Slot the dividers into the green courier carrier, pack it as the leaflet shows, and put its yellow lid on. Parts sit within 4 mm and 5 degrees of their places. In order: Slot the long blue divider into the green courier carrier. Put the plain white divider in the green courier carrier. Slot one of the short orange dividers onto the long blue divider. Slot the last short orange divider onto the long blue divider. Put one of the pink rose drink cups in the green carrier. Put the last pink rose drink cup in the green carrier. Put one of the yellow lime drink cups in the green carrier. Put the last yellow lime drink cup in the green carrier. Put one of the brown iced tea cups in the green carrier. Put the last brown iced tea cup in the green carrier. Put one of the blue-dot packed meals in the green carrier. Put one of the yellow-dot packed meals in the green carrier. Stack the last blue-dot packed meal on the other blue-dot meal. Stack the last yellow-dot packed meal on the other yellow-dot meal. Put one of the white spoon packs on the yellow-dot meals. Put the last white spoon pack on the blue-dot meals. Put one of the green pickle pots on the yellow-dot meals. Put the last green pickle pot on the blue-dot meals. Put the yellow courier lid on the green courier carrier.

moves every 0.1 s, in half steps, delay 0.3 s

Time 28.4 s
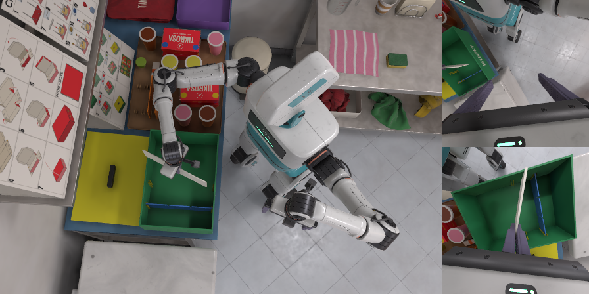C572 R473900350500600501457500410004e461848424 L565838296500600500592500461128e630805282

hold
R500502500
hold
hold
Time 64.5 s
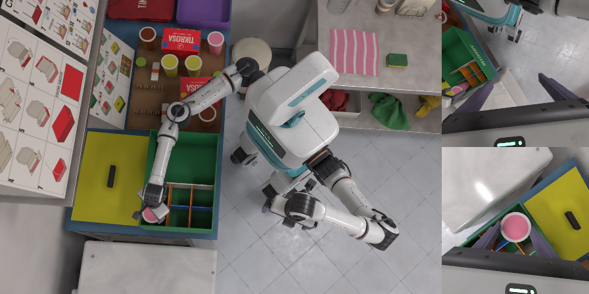C572 R448919311488599489434500575078e475854391 L565838296500600500592500461128e630805282

R502528501
R500524500500500500510
R500514500502500501506
R500506500
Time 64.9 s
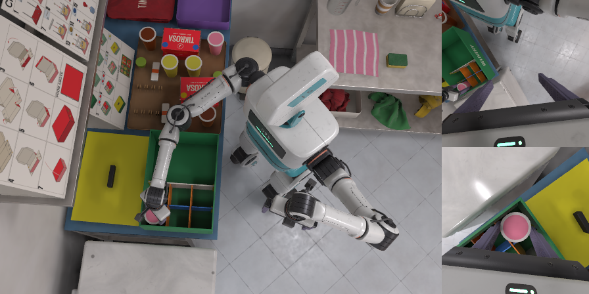C572 R447929311488599489434500575078e475858391 L565838296500600500592500461128e630805282

R500502500500500500500
hold
hold
hold
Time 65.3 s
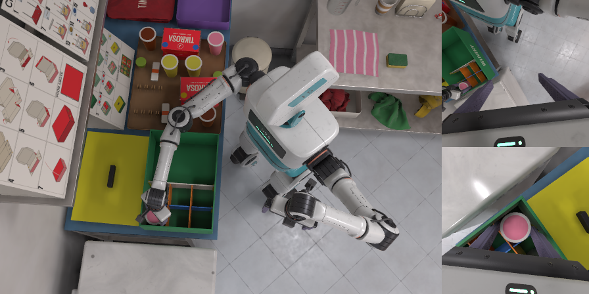C572 R447932311488599490434500575084e476860390 L565838296500600500592500461128e630805282

hold
R503476503
R506450508
R509430522
R513426541503500497503
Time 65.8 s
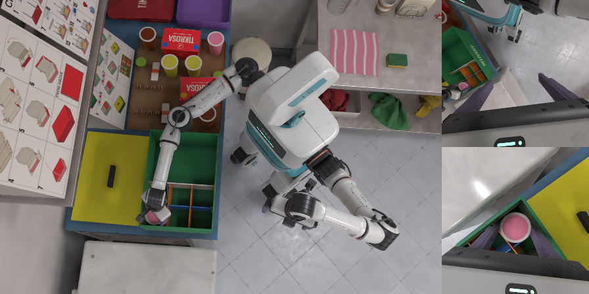C572 R448932311488599489434500575084e475859391 L565838296500600500592500461128e630805282

R518438568506500494500
R525458592508500490505
R526478605508500488500
R528488607508500490506
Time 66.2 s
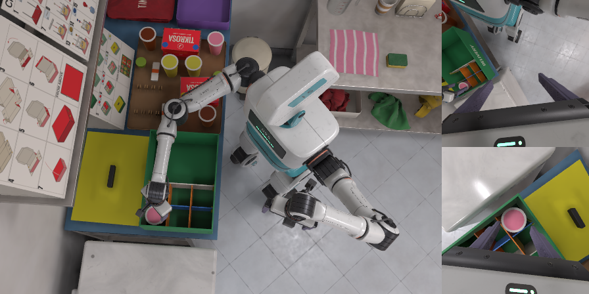C572 R449919316488599490434500575084e471854397 L565838297500600500592500461128e630805282

R530494608510500491500
R530498608510500491500
R530502608510500491500
R529504610510500491504e494496589
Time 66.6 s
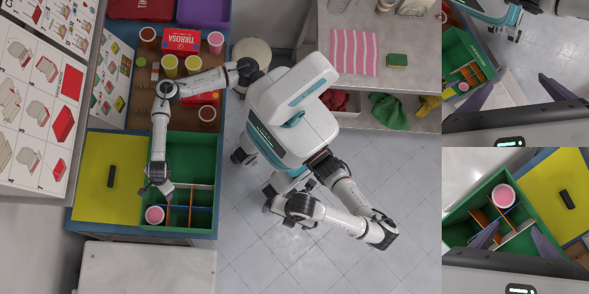C572 R455913337494600494434500575090e463851416 L565838297500600500592500461128e630805282

R531504609508500488500
R531502609508500488500
R530502608510500491500
R529504610510500491503
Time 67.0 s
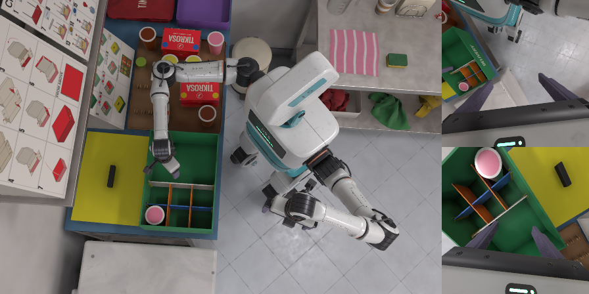C572 R461913361500600500434500575094e460851435 L565838297500600500592500461128e630806282

R531504609510500489500
R530502608510500489500
R530502608510500491500
R529502610508500490500
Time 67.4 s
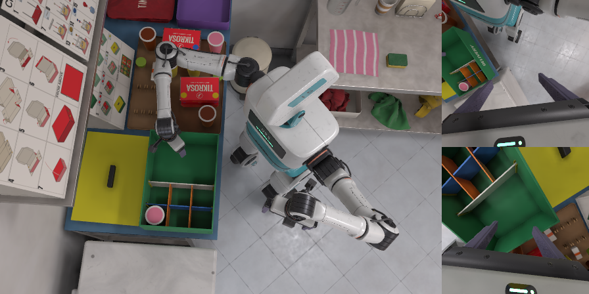C572 R469913387507600506434500575097e464852460 L565838296500600500592500461128e630806282

R530502608508500490500
R530502608510500491503
R530502608510500491500
R530500608510500489500
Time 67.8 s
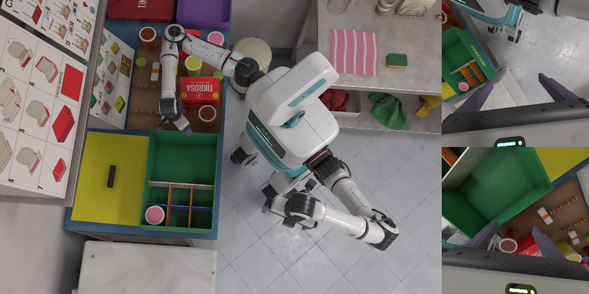C572 R475914411513598511434500575097e473853480 L565838297500600500592500461128e630806282

R530500608510500491500
R530500608510500491500
R530500608510500491500
R528502607508500490500
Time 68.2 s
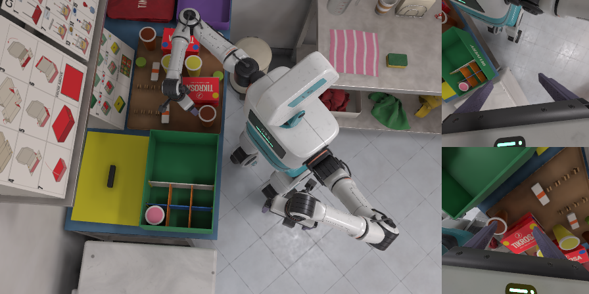C572 R482914434520596518434500575100e489853497 L565838297500600500592500461128e630806282

R528502607508500490500e595482544
R528502606509500493500e592460533
R528500606509500493500e590436521
R528500607509500493500e586422509
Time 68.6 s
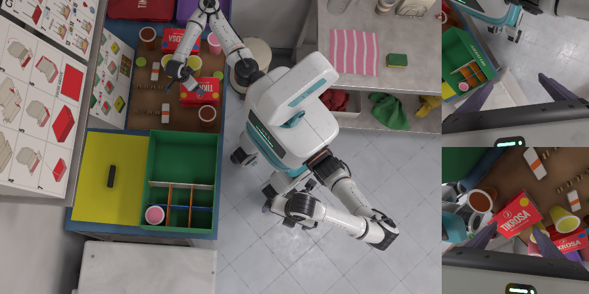C572 R487914455526594522434501575100e504852507 L565838297500600500592500461128e630806282

R528500607506500494500e582418497
R528500606506498494500e573428492
R528502606506498494500
R529506604508500494500
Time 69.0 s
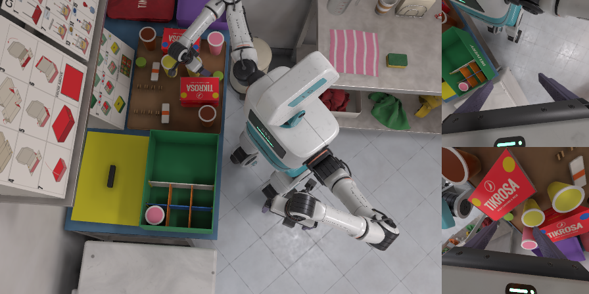C572 R494914478532591527434501575100e525840512 L565838296500600500592500461128e630806282

R529510593508500494500
R525512579506500494500
R519514555506500494500
R514514533506500496500e504504501
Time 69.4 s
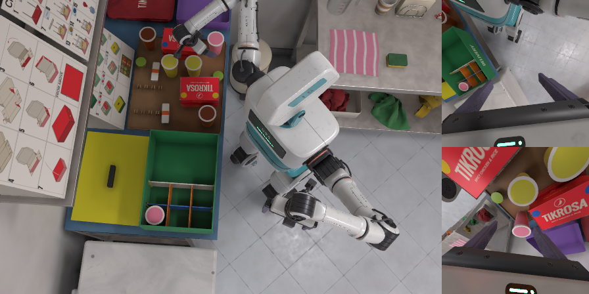C572 R501915504536588532434500575100e541827510 L565838297500600500592500461128e630805282

R508510513
hold
R500500500
hold
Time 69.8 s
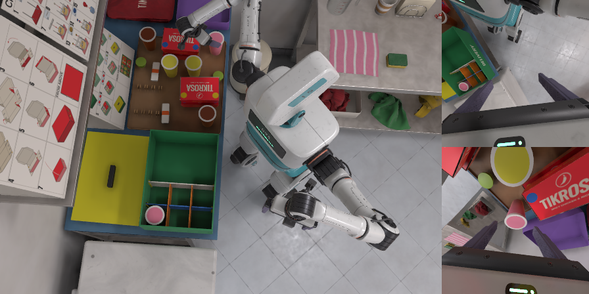C572 R505918515540585535434500575100e543827510 L565838297500600500592500461128e630805282

R499502502
R508520507
R516538514
R521548518
R521548518
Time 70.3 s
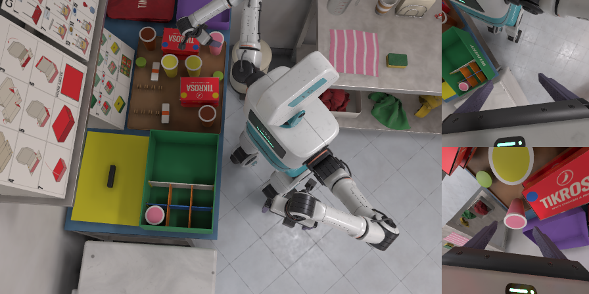C572 R505918515540585535434500575100e543827510 L565838297500600500592500461128e630805282

R518538515
R513526511500500500473
R506514506e503508503
R501506503
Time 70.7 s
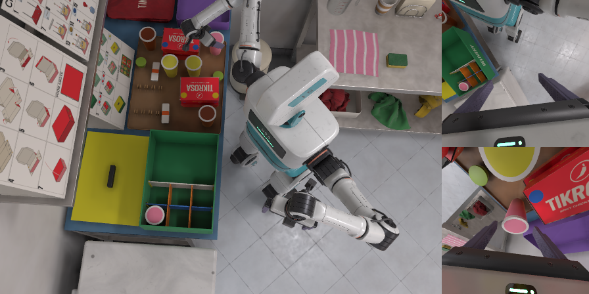C572 R509928519540585535434500575100e542828510 L565838297500600500592500461128e630805282

R500502500
hold
hold
R500502500499500502494
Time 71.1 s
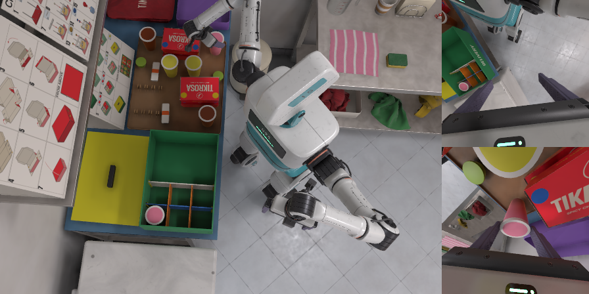C572 R511932520540585535434500575078e542830510 L565838297500600500592500460128e630805282

hold
hold
R500474500
R500444500
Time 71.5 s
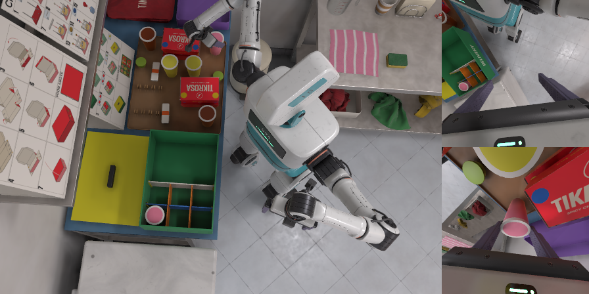C572 R511932520540585535434500575078e543829510 L565838296500600500592500461128e630805282

R502414501e540470484
R500396500e538470482
R491396495e526470482
R484410490501498498500e509476486
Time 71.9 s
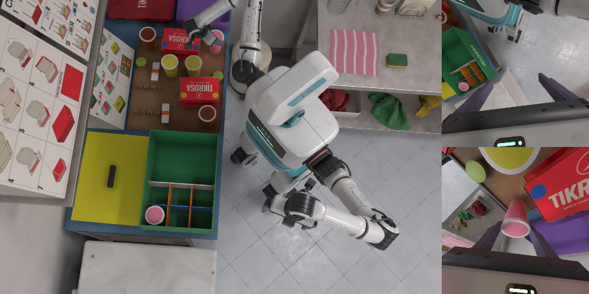C572 R511926520539585535434500575078e546827509 L565838297500600500592500461128e630805282

R477434488501490498500e496484492
R473456486501484498500e491490497
R469472485503474499500e487494500
R466478484502466501500
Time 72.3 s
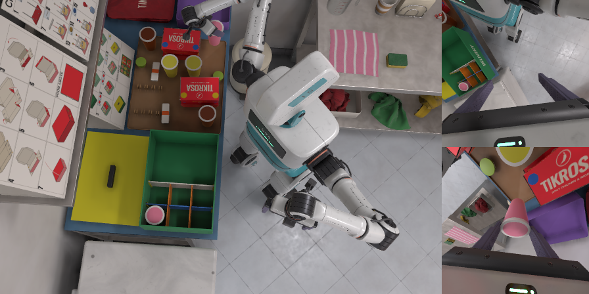C572 R509903519539585535433500574078e552820505 L565838297500600500592500461128e630805282

R461482480500462500500
R457488478498462499500
R454492475500464500500
R450494474500464500500
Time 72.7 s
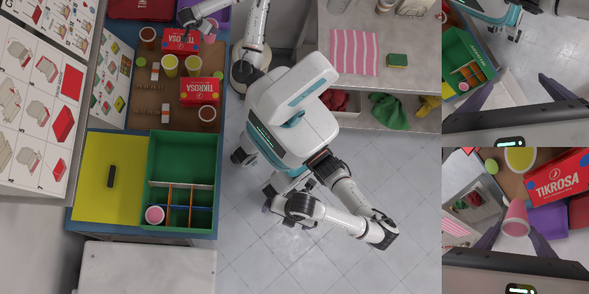C572 R502898516532585543420499561078e551819505 L565837297500600500592500460128e630805282

R449496471500462500500
R449496471500462500500e474512508
R449496471500462500500
R449496471500464500500
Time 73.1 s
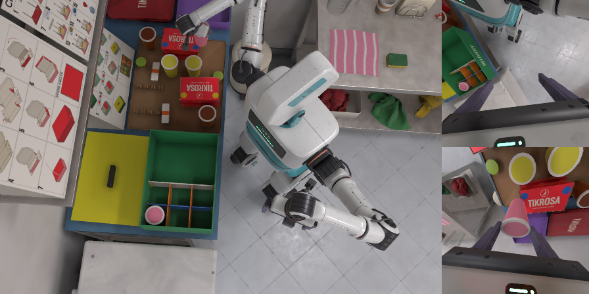C572 R492896510519585550407500536078e546819506 L565838297500600500592500461128e630805282

R447496471500464500500
R449496469500462500500
R450496467499462502500
R450494467499464502500
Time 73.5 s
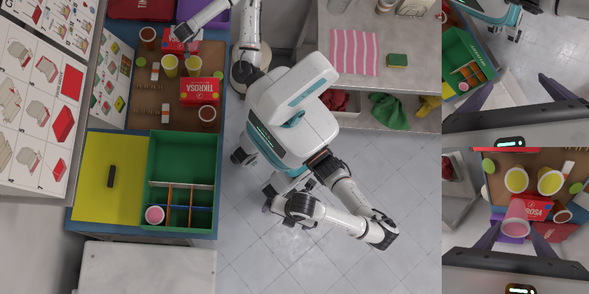C572 R481895504504585553400500508078e540821507 L565838297500600500592500461128e630805282

R452494468500464500500
R453496464500462500500
R456496463500462500500e482514504
R458494462500462500500e485516505
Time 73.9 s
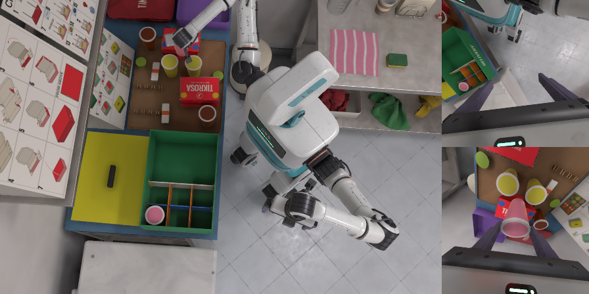C572 R468894496487585551403500476078e534822508 L565838297500600500592500461128e630805282

R461494461499462502500
R463496459499464502500
R466496458500464500500
R468494459500462500500
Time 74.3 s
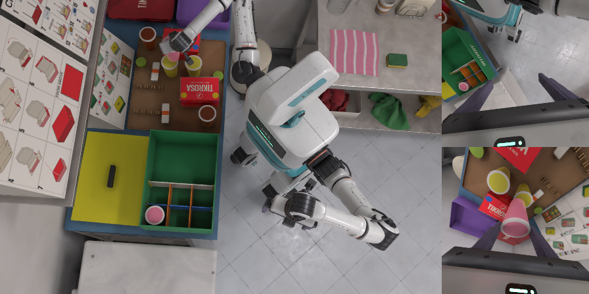C572 R460894489475585546412500452078e531825508 L565838297500600500592500461128e630805282

R469494457500462500500
R472494454500464500500
R471494443500472500500
R470494430499480502500
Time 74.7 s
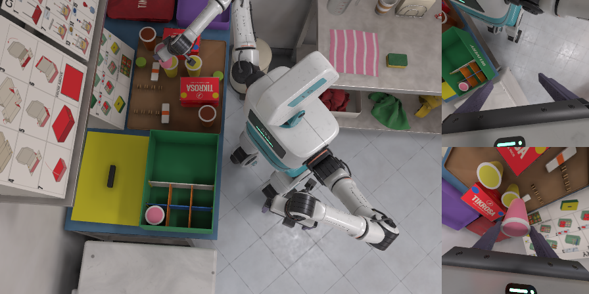C572 R452893480463585537429500429078e529826509 L565838297500600500592500461128e630805282

R471494413499484502500e409538487
R474492400500486500500
R481492391500486500500
R489492394499488502500
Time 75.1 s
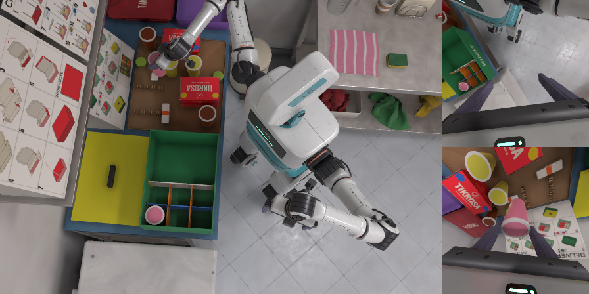C572 R445892468455585528446500416078e521829508 L565838297500600500592500461128e630805282

R496494435
R499498478
hold
R502498501500498500500
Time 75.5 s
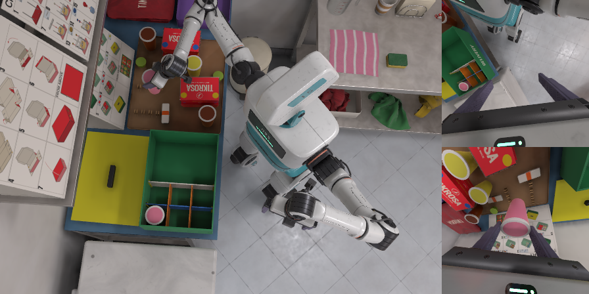C572 R441891443452585523456500410078e491848499 L565838296500600500592500461128e630805282

hold
hold
R501498492
R502496482
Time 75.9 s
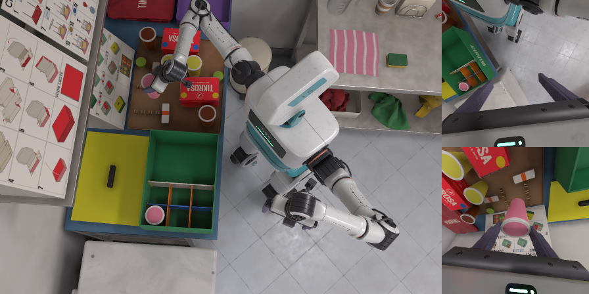C572 R441891443452585523456500410078e491848499 L565838297500600500592500461128e630805282

R502496477500498500500
R502496477
R502498477500498500500
R502498475500498500500e478512479 Le498500499
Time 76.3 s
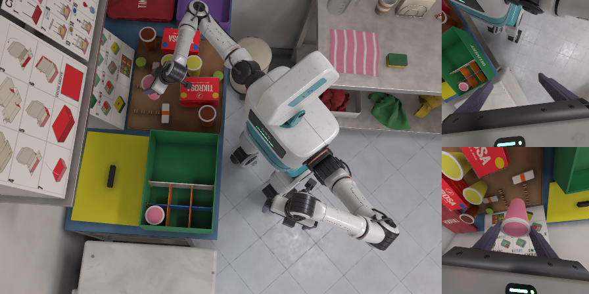C572 R441891440452585523456500410078e487852496 L565838297500600500592500461128e630805282

R502496475e483494483 Le496500499
R502494475499496502500e484488486
R502496477e488488487 Le500498500
R503496467500496500500e478486477 Le500502500
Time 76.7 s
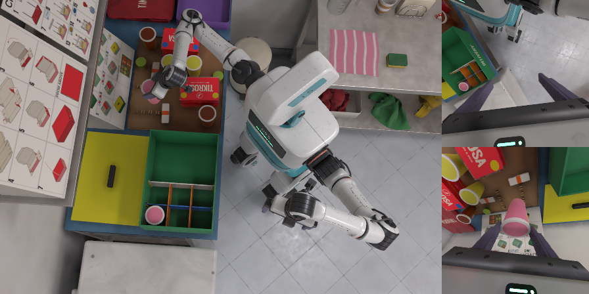C572 R441891435452585522458500409078e482855491 L565838297500600500592500460128e629805282

R504494434500494500500e457478449 Le502502501
R506490405500490500500e445470423
R505488389499488502500e444466412
R508490388499488502500e453456405
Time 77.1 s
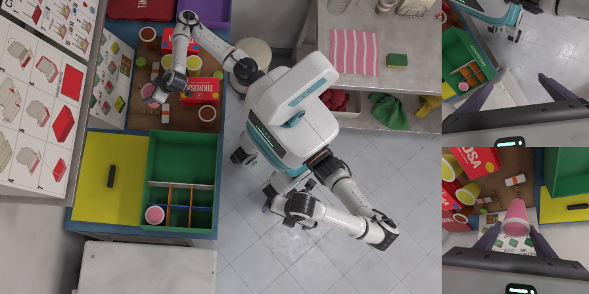C572 R442890428452585521460500408078e476852484 L565838297500600500592500461128e630806282

R508492388500488500500e463446406
R508490388498486499500e477442405
R508490388497486501500e488436409
R508492388497486501500e499430406
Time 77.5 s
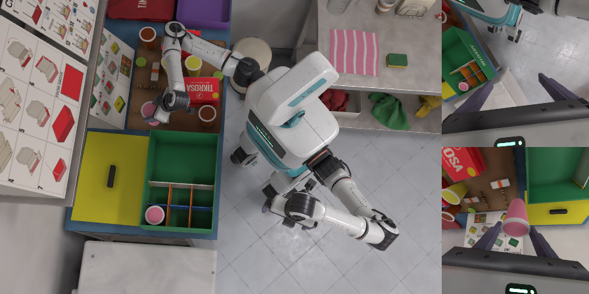C572 R443889408450585518467500406078e468845469 L565838297500600500592500461128e630805282

R506490388498488499500e506436405
R506490388500488500500e507458403
R509490386499486502500e507482403
R509492386497486501500e510494406
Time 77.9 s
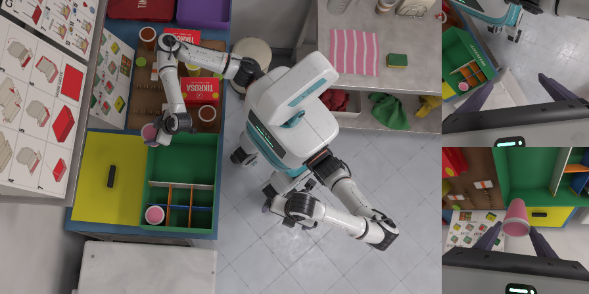C572 R444887383448585513476500403078e464831448 L565838297500600500592500461128e630805282

R508494388498488499500e516496408
R507496390498488499500
R507502403497488501500
R507510422497490501500
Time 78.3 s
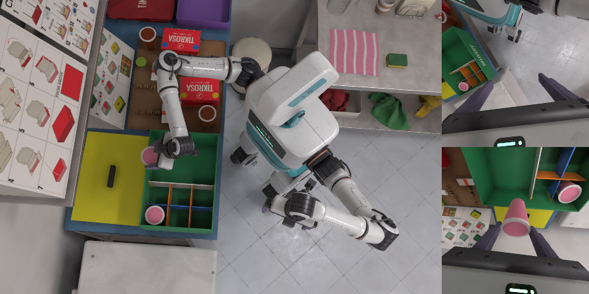C572 R446885356447585509485501401078e467825421 L565838297500600500592500461128e630805282

R505516451498492499500
R502520475
R499512491
hold
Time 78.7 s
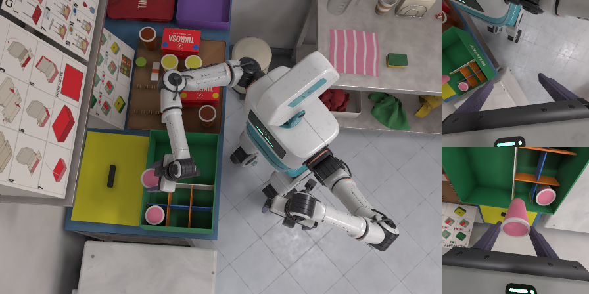C572 R447886338447584505492501400078e471826409 L565838296500600500592500461128e630805282

hold
R502500501
R502516501
R502534501
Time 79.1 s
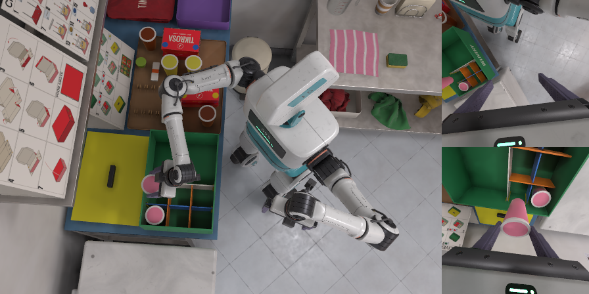C572 R447889334447585503493500400078e471828406 L565838296500600500592500461128e630805282

R500550500
R500560500
R502568501
R502568501
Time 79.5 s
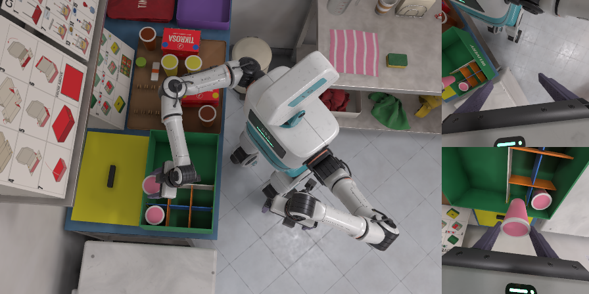C572 R447894334447585503494500400078e470830406 L565838296500600500592500461128e630805282

R502568501
R500568500
R500568500
R502564501
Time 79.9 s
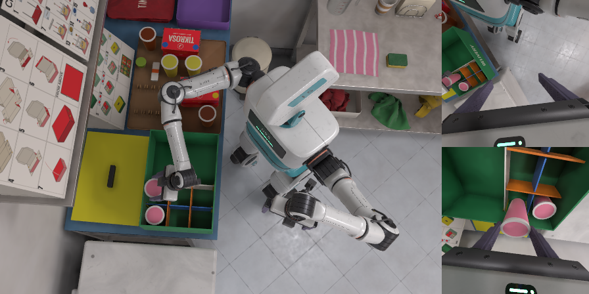C572 R447910334447585503493500400078e469837405 L565838296500600500592500461128e630805282

R502552501
R501538498
R502528501
R502524501500500500510
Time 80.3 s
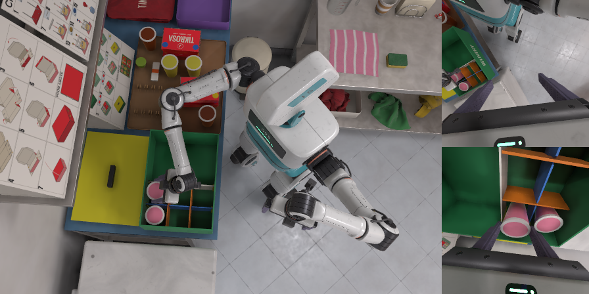C572 R447926334447585503493500400078e468846402 L565838296500600500592500461128e630805282

R500514500500500500506
R500506500
hold
hold
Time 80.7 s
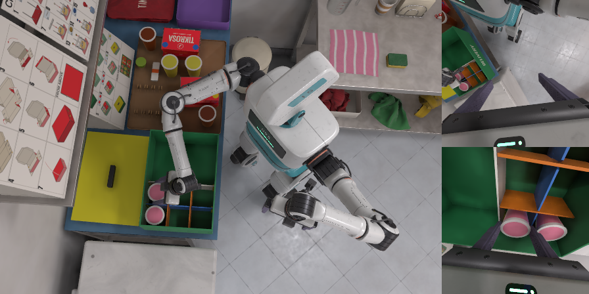C572 R447931334447585503494500400078e469849402 L565838297500600500592500461128e630805282

hold
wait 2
R513478500
R523454502
R522434516498502499500
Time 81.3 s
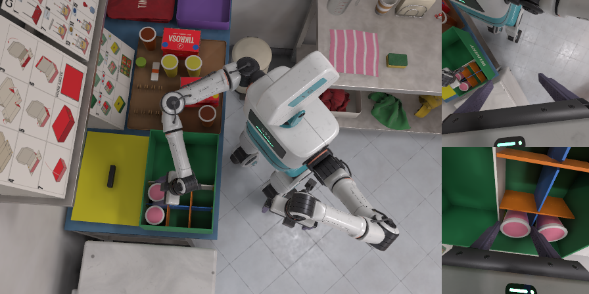C572 R447931334447585503494500400084e469849401 L565838297500600500592500461128e630805282

R514428539499506497504
R514440569496514492500
R520458592493522489506
R523476604493524489500
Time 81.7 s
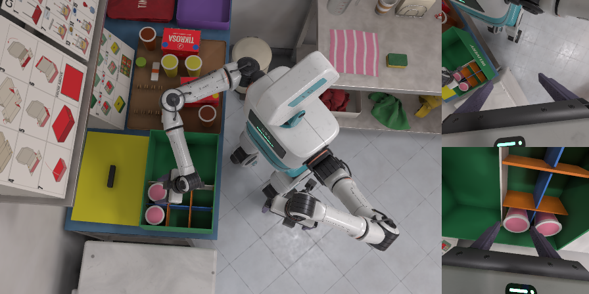C572 R451923336447585503493499400084e468844403 L565838296500600500592500461128e630805282

R523488608495522490505
R523496610497520490500
R523500610497518490500e494494600
R523504610495520490500
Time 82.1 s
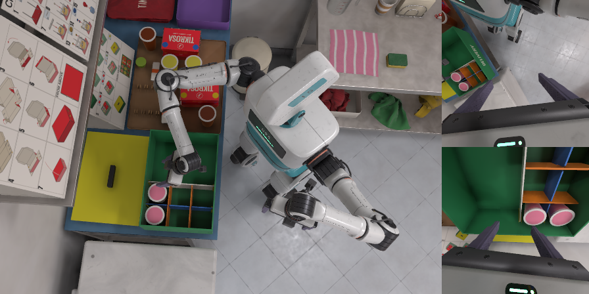C572 R455913354453588505480495402090e463838420 L565838297500600500592500461128e630805282

R524504611496522488505
R524504612496522488500
R520504611495522490503
R512504608496522488500
